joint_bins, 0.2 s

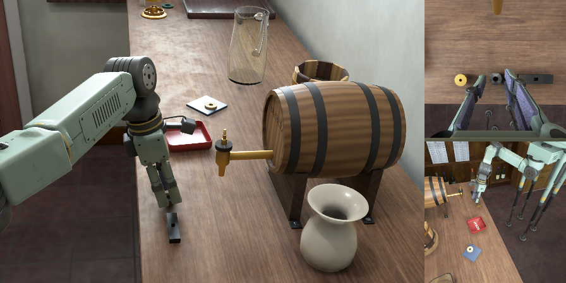R joints 75 101 -83 120 -91 83 63, 687 -117 30, 25 -7 -97, -29 -96 0, 37. Torso joints 581. Camera 387 -866 637, 39 76 -52, 90 -43 6

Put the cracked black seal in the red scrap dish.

127 136 140 122 139 135 124 100 128
